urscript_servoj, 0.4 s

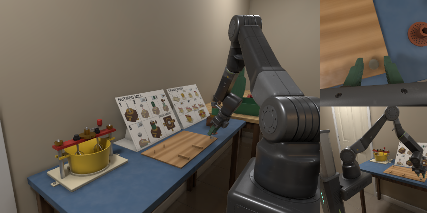R joints 52 57 80 46 28 99, 450 -448 47, 49 -8 -87, -16 -99 0, 37. Torso joints 495. Base. Camera 33 582 434, 60 -77 -21, -79 -61 0
servoj([0.9038, 0.9998, 1.3880, 0.8004, 0.4889, 1.7341])
rq_move(169)
set_torso([0.495])
set_base([0.000, 0.000, 0.0000])

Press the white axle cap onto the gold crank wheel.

servoj([0.9076, 1.0391, 1.3784, 0.8423, 0.4708, 1.6834])
set_base([0.000, 0.000, 0.0001])
